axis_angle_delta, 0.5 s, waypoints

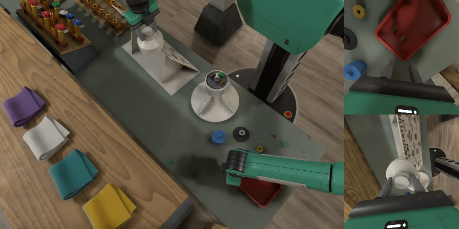R 446 -312 362, -1 1 -100, -100 8 1, 51. L 556 230 63, -1 1 -100, 80 60 0, 42. Camera 757 266 1076, -19 -35 -92, -72 68 -11

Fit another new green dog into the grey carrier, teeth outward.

right position: 0.0 0.0 0.0; rotation: -0.68 -0.07 0.73 0.1; gripper: 4.1
left position: 4.1 -4.3 -0.5; rotation: -0.01 0.00 -1.00 50.2
